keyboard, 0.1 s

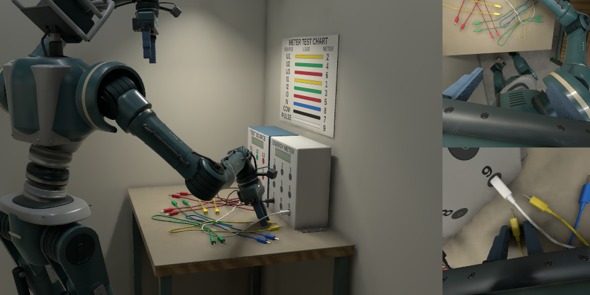R 138 505 1476, 39 92 -8, -23 1 -97, 26. L -210 13 1498, 5 99 -14, 1 -14 -99, 110. Base. Camera 520, 0 19 98, 100 -1 0

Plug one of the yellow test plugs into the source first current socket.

R> x26
